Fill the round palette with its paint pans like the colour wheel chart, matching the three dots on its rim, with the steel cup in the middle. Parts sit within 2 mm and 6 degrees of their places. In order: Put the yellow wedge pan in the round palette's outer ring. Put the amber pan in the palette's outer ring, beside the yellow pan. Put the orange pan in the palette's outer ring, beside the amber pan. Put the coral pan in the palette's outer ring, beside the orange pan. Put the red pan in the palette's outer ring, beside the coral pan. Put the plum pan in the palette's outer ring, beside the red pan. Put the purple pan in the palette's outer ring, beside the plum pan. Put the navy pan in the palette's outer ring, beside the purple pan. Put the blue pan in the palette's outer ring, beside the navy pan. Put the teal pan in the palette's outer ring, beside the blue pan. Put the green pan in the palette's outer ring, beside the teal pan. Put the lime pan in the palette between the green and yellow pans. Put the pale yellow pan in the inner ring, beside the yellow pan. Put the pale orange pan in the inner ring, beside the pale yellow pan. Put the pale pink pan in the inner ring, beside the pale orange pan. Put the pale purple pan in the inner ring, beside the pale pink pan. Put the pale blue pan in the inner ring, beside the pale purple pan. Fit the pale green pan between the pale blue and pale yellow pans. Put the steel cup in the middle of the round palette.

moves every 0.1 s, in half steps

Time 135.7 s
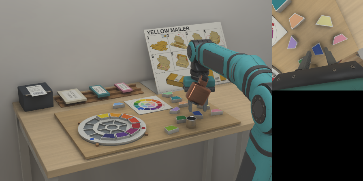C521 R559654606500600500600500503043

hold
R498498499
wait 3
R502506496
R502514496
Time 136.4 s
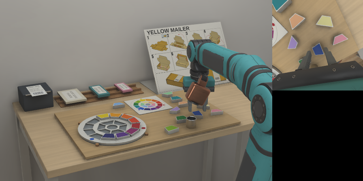C521 R559654606500600500600500503043

R502522496
R499522497
R499516497
hold
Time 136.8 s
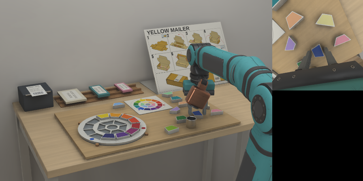C521 R559658606500600500600500503043

hold
R501498498500500500460
R501498498500500500460
R501498498500500500460
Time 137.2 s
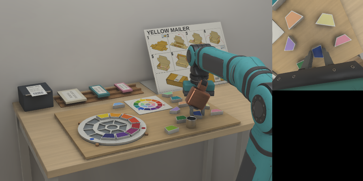C521 R559658606500600500600500503031

hold
hold
hold
R501484498
R497472497500502500500
